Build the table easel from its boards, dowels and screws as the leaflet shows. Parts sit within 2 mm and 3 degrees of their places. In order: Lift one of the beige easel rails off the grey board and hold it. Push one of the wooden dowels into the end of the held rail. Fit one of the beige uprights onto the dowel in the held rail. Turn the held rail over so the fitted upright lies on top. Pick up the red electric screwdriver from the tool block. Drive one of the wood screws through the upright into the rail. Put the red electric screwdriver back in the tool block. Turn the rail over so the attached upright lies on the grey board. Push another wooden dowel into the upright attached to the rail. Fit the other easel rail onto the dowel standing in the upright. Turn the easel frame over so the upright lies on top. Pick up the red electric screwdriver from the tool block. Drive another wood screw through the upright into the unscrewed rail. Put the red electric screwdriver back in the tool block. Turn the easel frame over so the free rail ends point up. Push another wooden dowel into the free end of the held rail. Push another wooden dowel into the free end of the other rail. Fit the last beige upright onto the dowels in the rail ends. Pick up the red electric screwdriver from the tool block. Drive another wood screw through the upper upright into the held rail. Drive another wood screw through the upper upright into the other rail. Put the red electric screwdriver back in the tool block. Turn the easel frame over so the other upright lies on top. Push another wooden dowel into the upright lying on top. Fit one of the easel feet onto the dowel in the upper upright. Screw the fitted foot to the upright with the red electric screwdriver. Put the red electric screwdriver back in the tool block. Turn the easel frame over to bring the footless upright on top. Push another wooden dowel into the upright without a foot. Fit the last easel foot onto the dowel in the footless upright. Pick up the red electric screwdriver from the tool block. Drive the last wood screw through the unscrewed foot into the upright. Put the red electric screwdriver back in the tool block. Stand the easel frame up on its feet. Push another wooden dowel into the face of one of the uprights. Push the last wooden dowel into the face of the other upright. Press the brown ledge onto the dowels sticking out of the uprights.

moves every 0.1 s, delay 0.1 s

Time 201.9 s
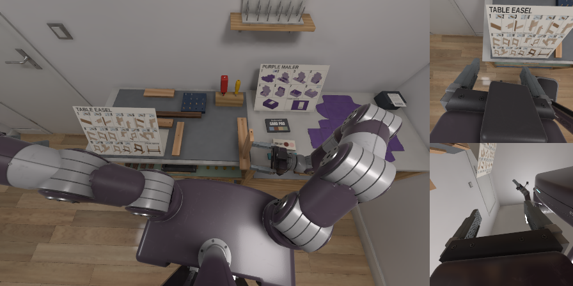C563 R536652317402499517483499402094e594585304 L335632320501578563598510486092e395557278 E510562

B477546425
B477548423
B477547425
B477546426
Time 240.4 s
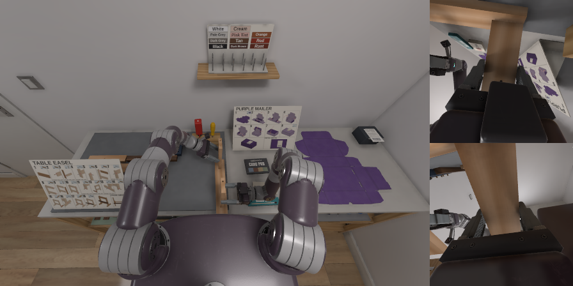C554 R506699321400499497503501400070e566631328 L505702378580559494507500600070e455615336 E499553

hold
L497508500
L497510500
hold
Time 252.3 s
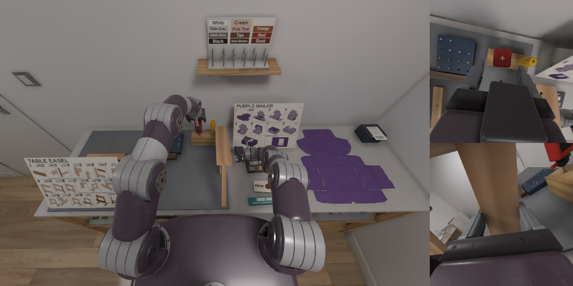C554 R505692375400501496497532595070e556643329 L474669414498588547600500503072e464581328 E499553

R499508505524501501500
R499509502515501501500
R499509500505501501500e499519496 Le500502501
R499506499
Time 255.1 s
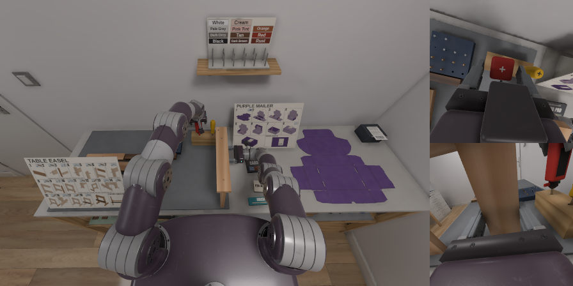C554 R505698378400500498498499600070e556656325 L474682421494588547599500513072e466596333 E499553

L498517509
L498513506
L499506503
L499502500
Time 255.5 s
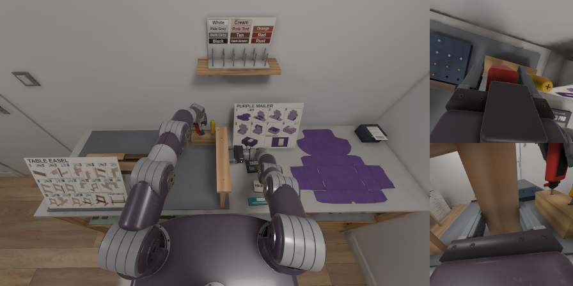C554 R505698378400500498498499600070e556656325 L474688424494588547599500513072e466605335 E499553

L500500499
hold
hold
L499499498500500500460
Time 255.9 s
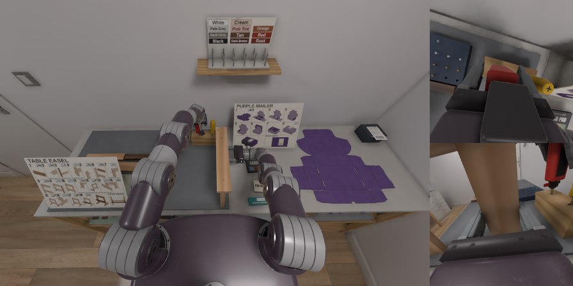C554 R505698378400500498498499600070e556656325 L474688425494588547599500513072e466606335 E499553

L499499498500500500460
L499498498500500499460
L500498498500500499490
L500498498500500500490
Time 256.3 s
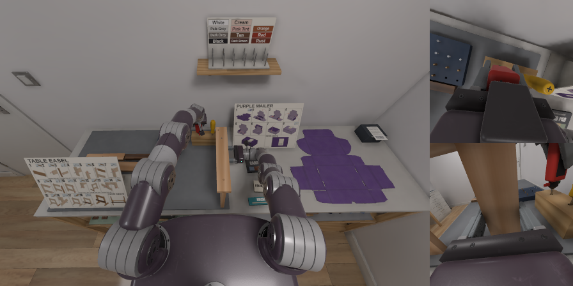C554 R505698378400500498498499600070e556656325 L474688425494588547599500513046e465606335 E499553

L500498498501500500490
hold
hold
hold
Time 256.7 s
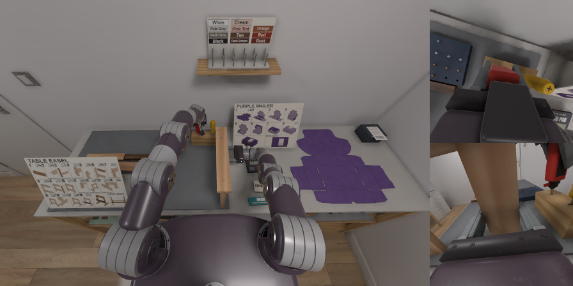C554 R505698378400500498498499600070e556656325 L474688425494588547599500513046e465606335 E499553

hold
hold
hold
L500498498
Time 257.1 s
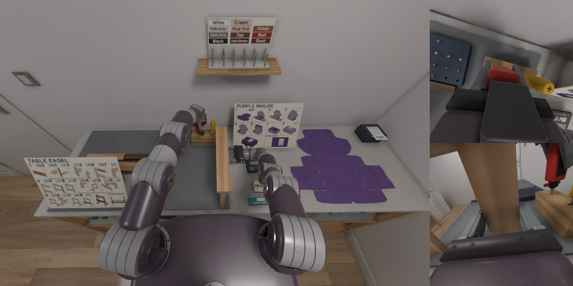C554 R505698378400500498498499600070e556656325 L474688425494588547599500513046e465606335 E499553

hold
hold
L501487498
L500474498
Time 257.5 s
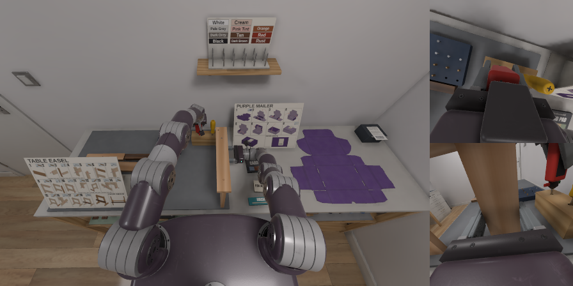C554 R505698377400500497497499600070e556655325 L474687424494588547599500513046e466604335 E499553

L500461498
L500457498
L500460498
L500470497
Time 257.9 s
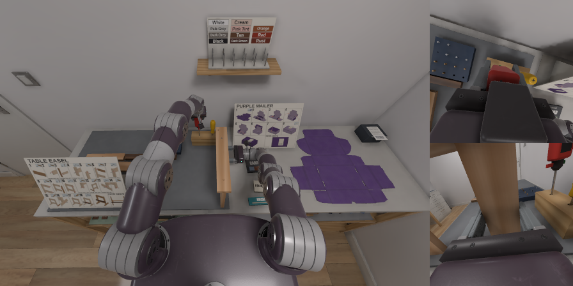C554 R505698378400500498498499600070e556656325 L474671424494588548599500513046e465592333 E499553

L499481498
L499490498
L499495499
hold
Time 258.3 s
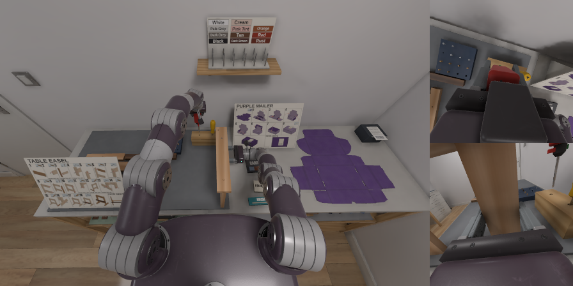C554 R505698378400500498498499600070e556656325 L474666424494588548599500513046e465589332 E499553

hold
hold
L494488497
L486481497500499500500
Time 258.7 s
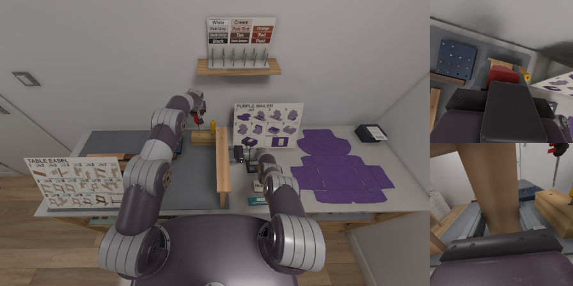C554 R505698377400500498498499600070e556655325 L473665424494588548599500513046e464588332 E499553

L470488497
L455501497499498500500
L448506498500497500500
L448506497
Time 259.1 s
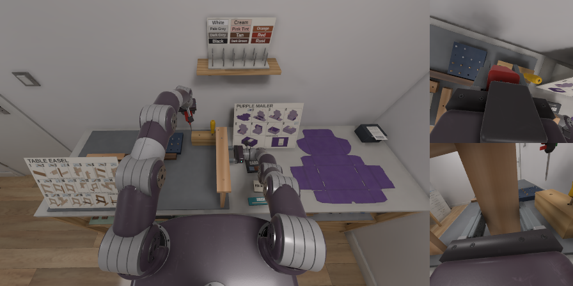C554 R505698378400500498498499600070e556656325 L456664424493588547599499515046e456585332 E499553

L450505496500498500500
L449505496500497500500
L449505497
L449505497500498501500
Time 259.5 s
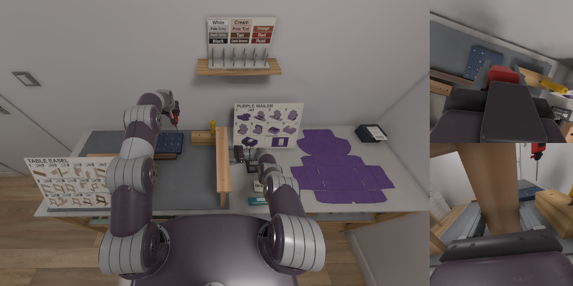C554 R505698377400500498498499600070e556656325 L433667423492588547598499518046e444587332 E499553

L455507498500498501500
L461512497500498500500
L477514497
L493513498
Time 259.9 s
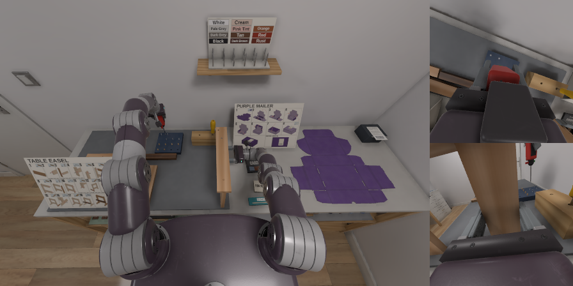C554 R506698377400501497497499600070e556655325 L417673423491588547598499521046e436593333 E499553

L500508498
L502503498
hold
hold
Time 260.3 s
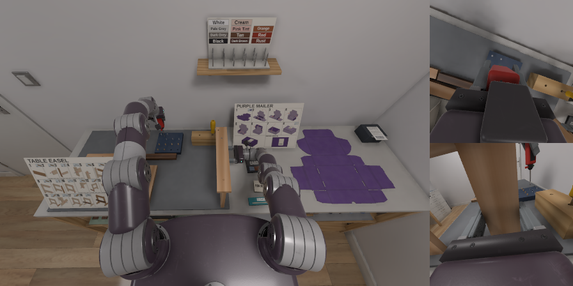C554 R505698377400500497497499600070e556656325 L417676423491588547598499521046e435596333 E499553

hold
hold
hold
L501498498
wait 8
L501499498
L501501498
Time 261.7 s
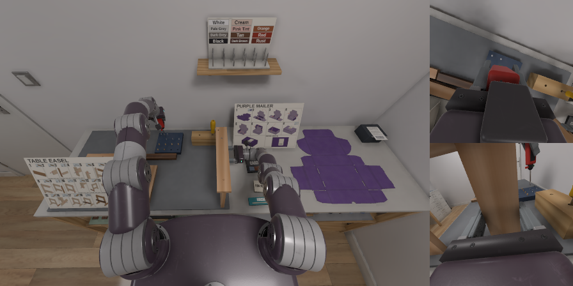C554 R505698377400500497497499600070e556656325 L417676423491588547598499521046e435596333 E499553

L501503498
L501504498500499501500
L501502498
L501500498
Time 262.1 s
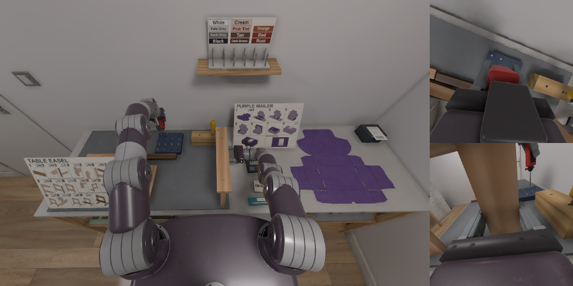C554 R505698377400501497497499600070e556655325 L417679423490588546598500522046e436598334 E499553

L501500498
hold
hold
L500497498
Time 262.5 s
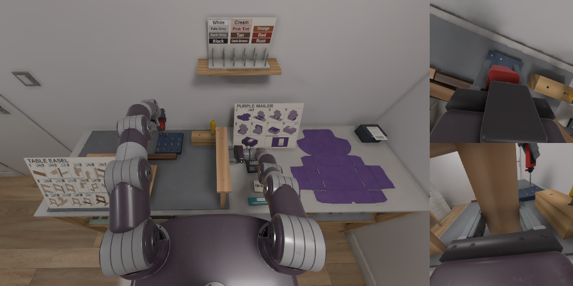C554 R505698377400501497497499600070e556655325 L417679423489588547598500522046e436598334 E499553

hold
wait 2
L500498498500501500500
L500499498500501499500
L500500498
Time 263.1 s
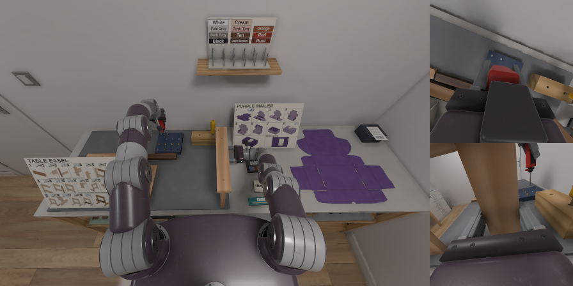C554 R505698377400500497497499600070e556656325 L417679423490588547598500521046e435599334 E499553

hold
L500499498
L501499498
L501500498
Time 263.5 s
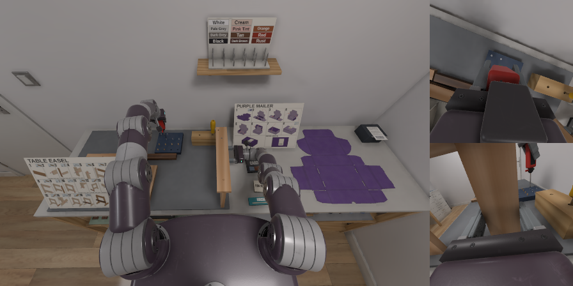C554 R505698377400501497497499600070e556655325 L417680423491588546598499521046e435599334 E499553

hold
L500499498
L500500498
hold
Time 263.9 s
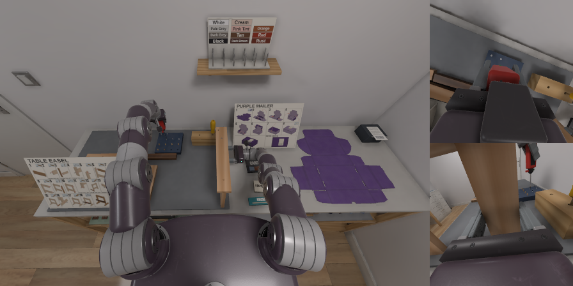C554 R505698378400500497497499600070e556655325 L417681424491588547598499521046e435600334 E499553

R500497498500500500500 L501498498
hold
hold
hold
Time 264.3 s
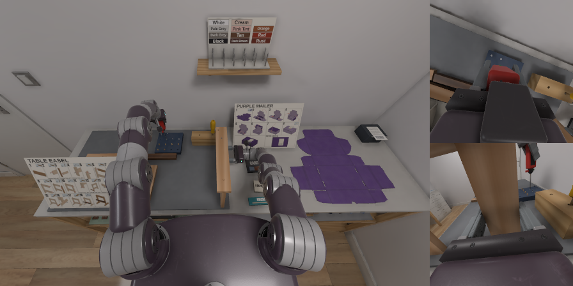C554 R505698378400501497497499600070e556655325 L417681424490588546598500521046e435600334 E499553

L500497498
hold
hold
L500498497
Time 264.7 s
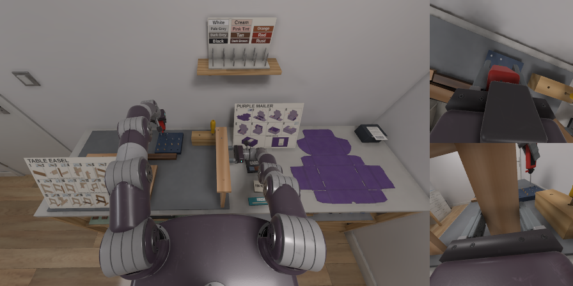C554 R505698378400501497497499600070e556655325 L417681424491588546598499521046e435600334 E499553

L499499497
L500500497
L501500497
L502500497
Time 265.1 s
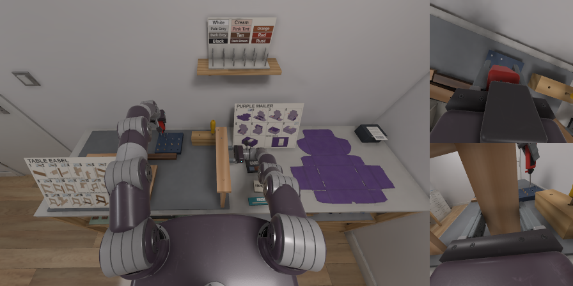C554 R505698378400501497497499600070e556655325 L417681423491588547598499521046e435600334 E499553

L503500498
hold
L502500500
L501500500
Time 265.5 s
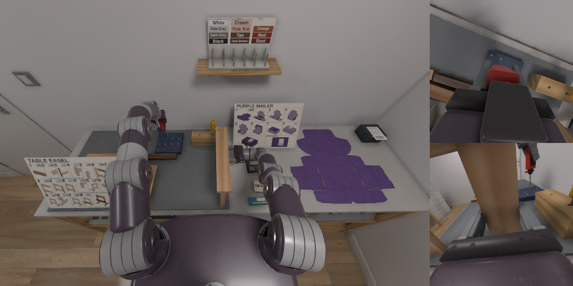C554 R505698378400501497497499600070e556655325 L417681423490588547598500521046e436600334 E499553

L500499501
L499499500
L498499499
L498499497
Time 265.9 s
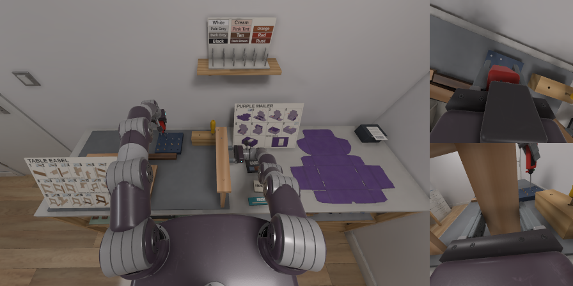C554 R505698378400501497497499600070e556655325 L417681424491588546598500521046e435601335 E499553

hold
L500499497
L501500497
L502500497
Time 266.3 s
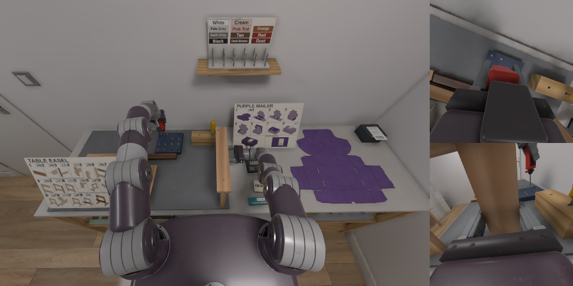C554 R505698378400501497497499600070e556655325 L417681424491588547598499521046e435600334 E499553

L502500498
hold
hold
hold
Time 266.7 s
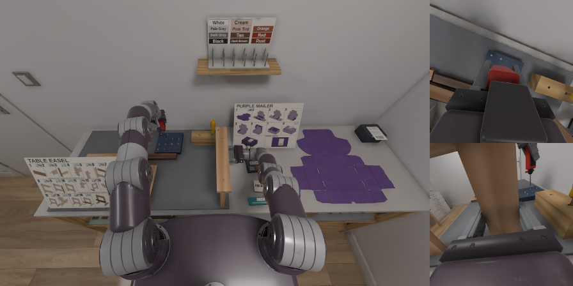C554 R505698378400501498498499600070e556655325 L417681424490588547598500521046e435600334 E499553

hold
hold
hold
L500498498
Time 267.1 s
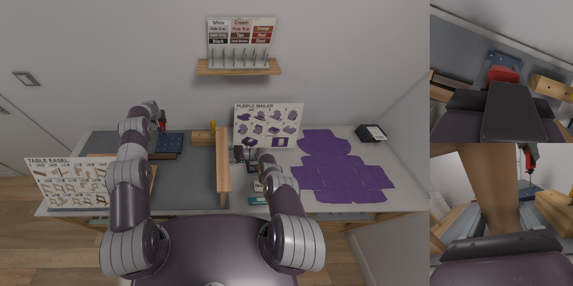C554 R505698378400501497497499600070e556655325 L417681424490588547598500521046e435600334 E499553

L500496498
L500492499
L500486499
L500483498
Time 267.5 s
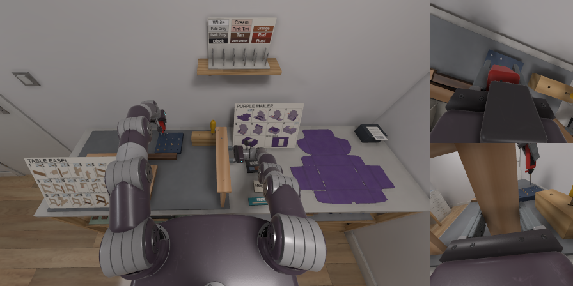C554 R505698377400501497497499600070e556655325 L417681423491588546598499521046e435600334 E499553

L501485498
L501488498
L500490499
R500497497 L500493498
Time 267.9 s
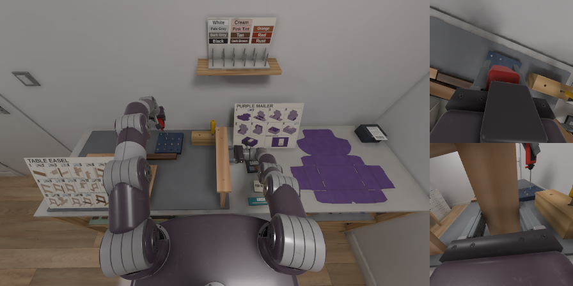C554 R505698378400501497497499600070e556655325 L417675423491588546598499521046e435595333 E499553

hold
hold
hold
hold
hold
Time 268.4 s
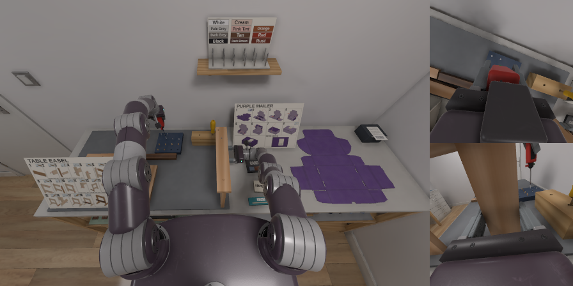C554 R505698377400501497497499600070e556655325 L417674423491588547598499521046e435595333 E499553

hold
hold
hold
L503485495499500500500
L507474489497500500500
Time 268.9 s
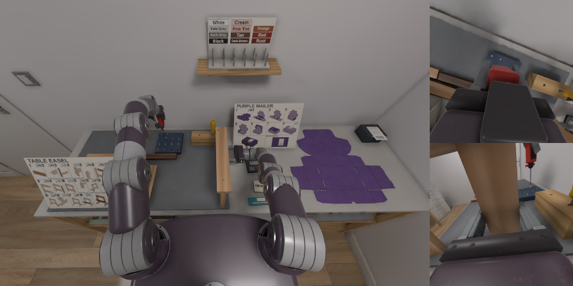C554 R505698377400501497497499600070e556655325 L417674423491588546598499521046e436593333 E499553

L518476475493500499500
L528484461490500498500
L534486455489500498500
L535484456490500499500
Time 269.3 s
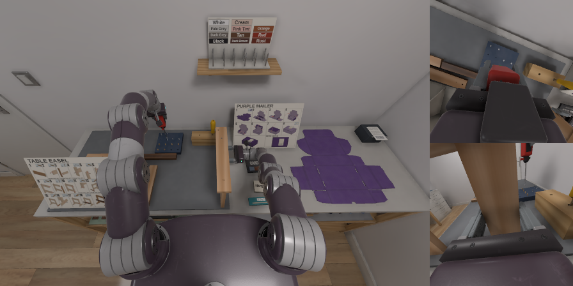C554 R505698377400501497497499600070e556655325 L426665412492593537598500521046e441577327 E499553

L536482458491500500500
L535480461493500500500
L535477463494501501500
L536476463495502501500
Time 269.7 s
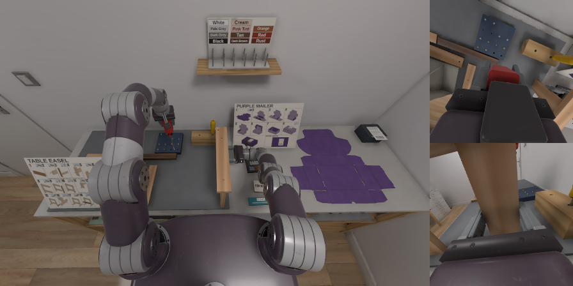C554 R505698377400501497497499600070e556655325 L441657395492596527598502521046e450563318 E499553

L536475464497502501500
L534475465498502502500
L532475463498502502500
L530477460498502501500
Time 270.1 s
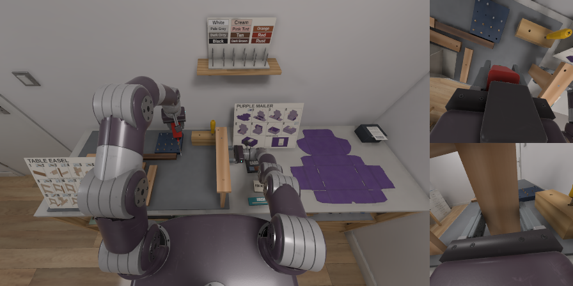C554 R505698378400501498498499600070e556655325 L456647380490597524598506518046e457551306 E499553

L528478457499503501500
L526478456500503502500
L525478456500504502500
L526478458501505501500
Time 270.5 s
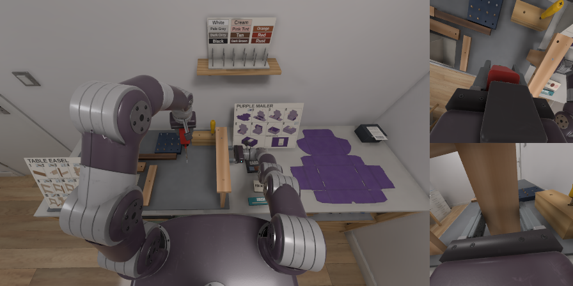C554 R505698378400500498497499600070e556655325 L469637363488596524599509514046e461542290 E499553

L528477460503506500500
L531476463504507500500
L534475465505508499500
L536475468506509498500
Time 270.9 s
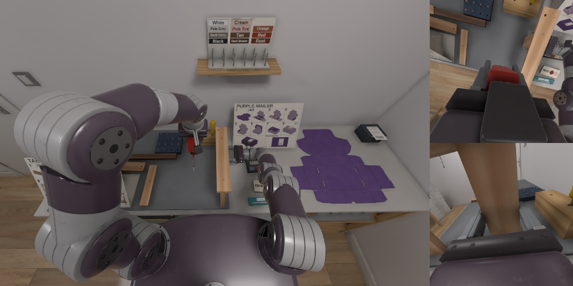C554 R505698378400501498497499600070e556655325 L482627347490595531599509505046e460536273 E499553

L538475470507510496500e493490475
L541476471507511495500e492490479
L542477471507512494500
L539480474506511494500
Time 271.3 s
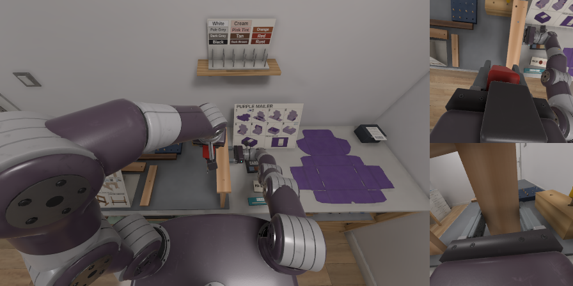C554 R505698378400501497497499600070e556657325 L499618334500591542599504491046e456534263 E499553

L527493481503508496500
L513506490501504498500
L504509496
L500504498
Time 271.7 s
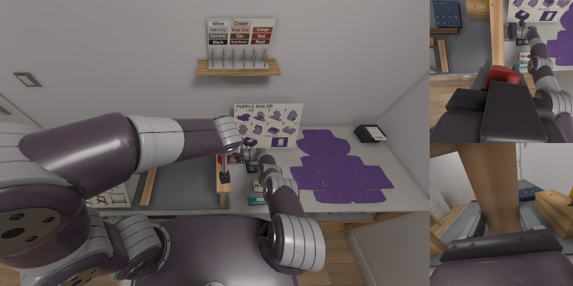C554 R505698378400501498498499600070e555657325 L509617328509588546598500481046e456534262 E499553

L499500498
hold
hold
hold
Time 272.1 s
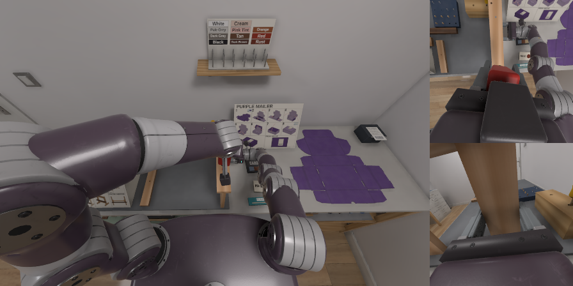C554 R505698378400501498498499600070e556657325 L509618328509588546598500481046e456534262 E499553

hold
L498499499
hold
L499499498
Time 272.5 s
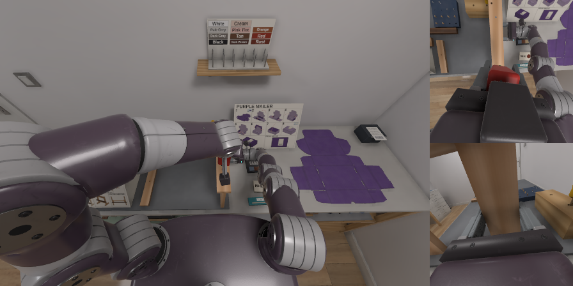C554 R505698378400501498498499600070e556657325 L509618328509588546598500481046e456534262 E499553

hold
hold
hold
hold
hold
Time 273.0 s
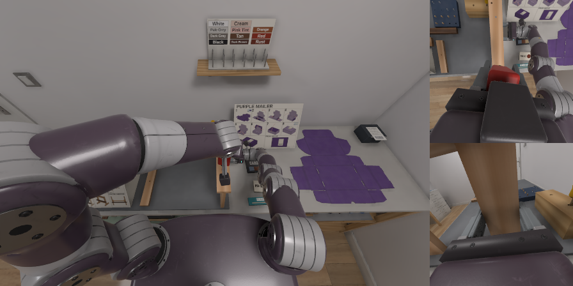C554 R505698378400501498498499600070e556657325 L509618328509588546598500481046e456534262 E499553

hold
hold
hold
L500500498
L501502497
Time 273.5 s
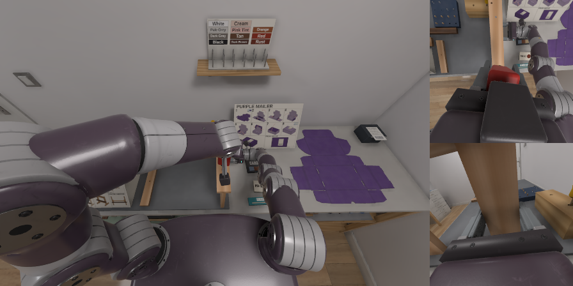C554 R505698378400501498498499600070e556657325 L509618328509588546598500481046e456534262 E499553

L501504497501500500500
L501504496
L501503496
L500503497
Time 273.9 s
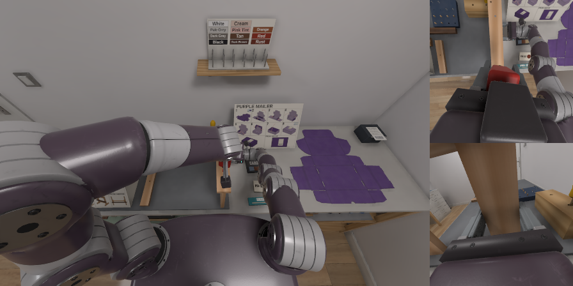C554 R505698378400501498498499600070e556657325 L510620328509588547598500481046e457534263 E499553

L500504498
L499504498e504498504
R499497498500500500500 L499498498
hold
